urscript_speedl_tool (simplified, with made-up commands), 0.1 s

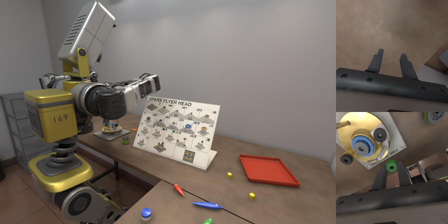R -365 349 951, -14 98 -11, 58 -1 -81, 24. L -557 306 1284, -1 100 0, -94 -1 34, 40. Base. Camera 453, 0 28 96, 100 -1 0

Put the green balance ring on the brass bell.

right: speedl(in_tool([-0.008, -0.062, -0.005, 0.00, 0.00, 0.00]), a=5)
right: rq_move(254)
left: speedl(in_tool([0.000, 0.000, 0.000, 0.00, 0.00, 0.00]), a=5)
left: rq_move(163)
set_base([0.000, 0.000, 0.00])
